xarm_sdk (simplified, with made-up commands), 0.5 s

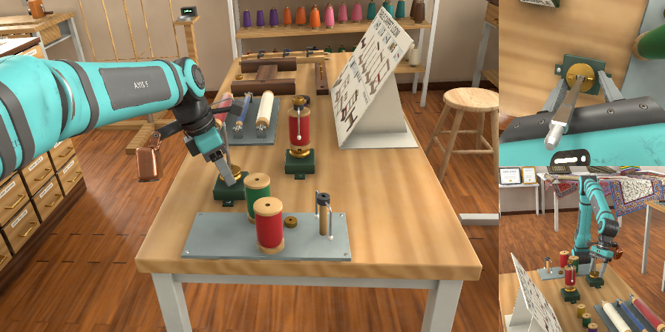R 854 38 51, 19 -25 -95, -80 -61 0, 57. Camera 163 -327 512, 79 35 -50, 36 -93 -8
arm.set_servo_cartesian([853.7, 37.7, 51.4, 179.9, -18.1, -52.6])
arm.set_gripper_position(443)

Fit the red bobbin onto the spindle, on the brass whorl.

arm.set_servo_cartesian([854.9, 38.0, 83.6, 179.9, -18.1, -52.6])
arm.set_gripper_position(511)
